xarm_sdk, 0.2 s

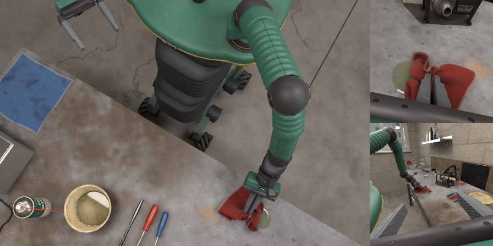R 332 -169 1214, 37 90 -21, 92 -33 19, 110. L 504 505 920, 67 11 -74, 16 -99 0, 7. Camera 623 324 2240, -19 -13 -97, -53 85 0
right.set_servo_cartesian([332.2, -169.4, 1214.0, 137.9, -73.3, 111.2])
right.set_gripper_position(850)
left.set_servo_cartesian([504.2, 504.7, 920.4, -179.8, -42.5, 8.8])
left.set_gripper_position(52)

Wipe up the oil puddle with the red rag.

right.set_servo_cartesian([332.4, -169.2, 1214.1, 137.7, -73.3, 111.3])
left.set_servo_cartesian([480.1, 514.8, 918.0, -179.7, -41.3, 10.8])
